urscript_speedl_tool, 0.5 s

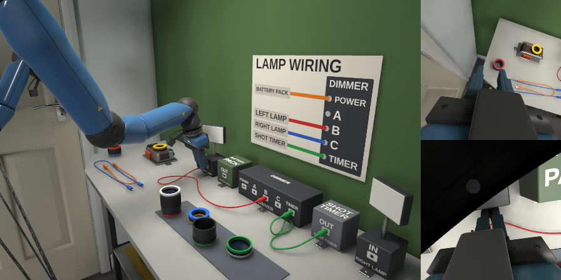R -39 403 1017, 20 97 14, 56 0 -83, 11. L -566 172 1233, 53 70 48, 68 0 -74, 30. Base. Camera 448, -1 29 96, 100 2 0

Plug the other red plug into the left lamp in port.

speedl(in_tool([0.000, 0.000, 0.002, 0.00, 0.00, 0.00]), a=5) # right
rq_move(193) # right
speedl(in_tool([0.000, 0.000, 0.000, 0.00, 0.00, 0.00]), a=5) # left
rq_move(173) # left
set_base([0.000, 0.000, 0.000])
